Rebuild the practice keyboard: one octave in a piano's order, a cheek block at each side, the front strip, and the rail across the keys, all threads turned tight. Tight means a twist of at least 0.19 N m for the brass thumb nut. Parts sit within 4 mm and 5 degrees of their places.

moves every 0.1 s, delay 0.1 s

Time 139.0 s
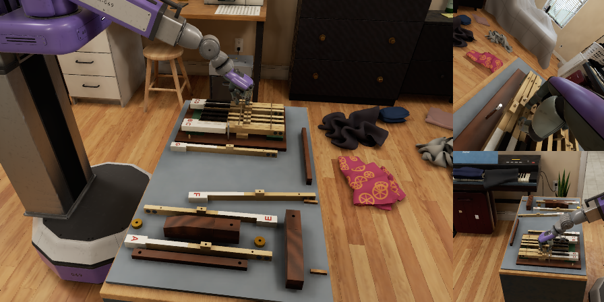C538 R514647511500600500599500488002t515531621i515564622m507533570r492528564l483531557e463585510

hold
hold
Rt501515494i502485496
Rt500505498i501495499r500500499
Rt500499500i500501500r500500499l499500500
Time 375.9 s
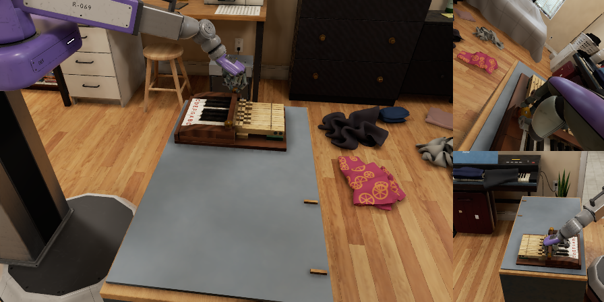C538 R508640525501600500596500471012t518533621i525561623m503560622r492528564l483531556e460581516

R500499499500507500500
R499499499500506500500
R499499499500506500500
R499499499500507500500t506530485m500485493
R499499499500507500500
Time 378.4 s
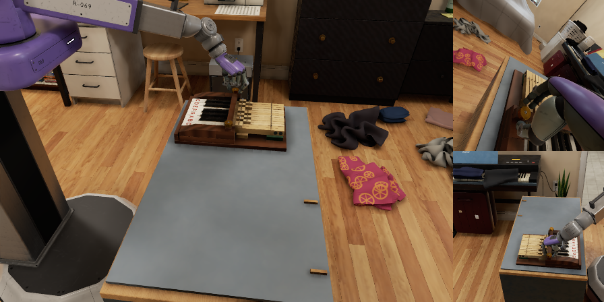C538 R508640525501600500590499456034t515523622i524572623m506572623r492531578l482532569e461581521

R500495499t500494500i500506500m500506500
R500490499t500491500i500509500m500509500
R499481499t500489500i500510500m500510500
R499473499t500489500i500510500m500511500
R499466500t500491500i500507500m500509500
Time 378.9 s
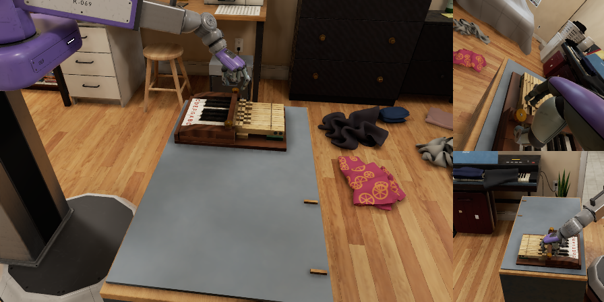C538 R508635525501600500590500456056t515512622i524583623m506583623r492531578l482532570e461578520

R499462499i500505500
R500459499i500503500
R500460499
R499460499
R497461498
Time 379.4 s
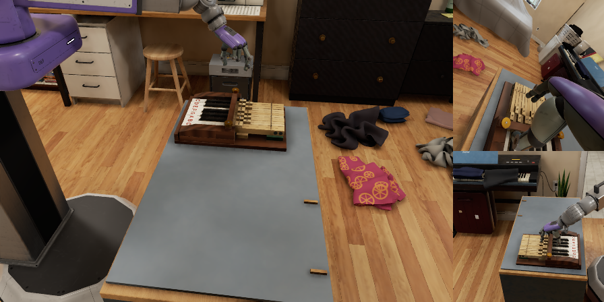C538 R508615525501600500590500456069t515506622i524590623m506590623r492531578l482532570e460561520

R489466494
R479473490
R469482485
R464490482
R468495484500500501500
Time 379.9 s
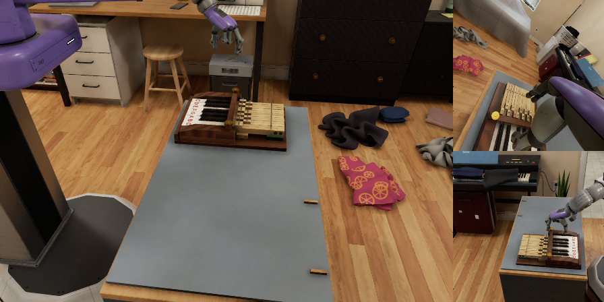C538 R498601520501600500590499456070t515505622i524590623m506590623r492531578l482532570e452548516

R476498489
R488500494
R496500497
hold
hold
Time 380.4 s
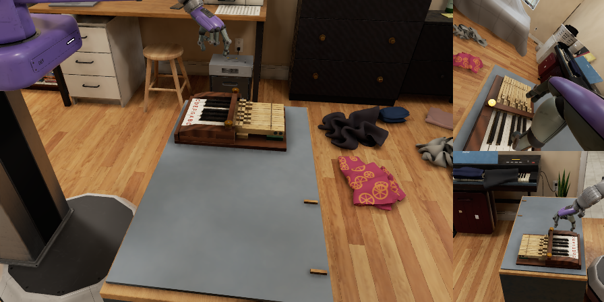C538 R490600516500600500590500456070t515505622i524590623m506590623r492531578l482532570e442547511

hold
hold
hold
hold
hold
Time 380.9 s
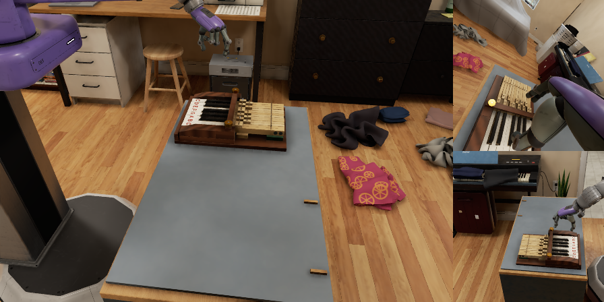C538 R490600516500600500590500456070t515505622i524590623m506590623r492531578l482532570e443547511

hold
hold
hold
hold
hold
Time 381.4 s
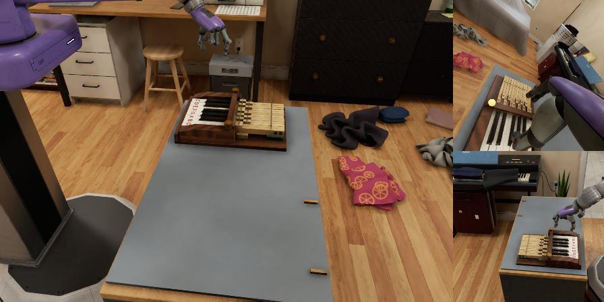C538 R490600516500600500590500456070t515505622i524590623m506590623r492531578l482532570e443547511

done
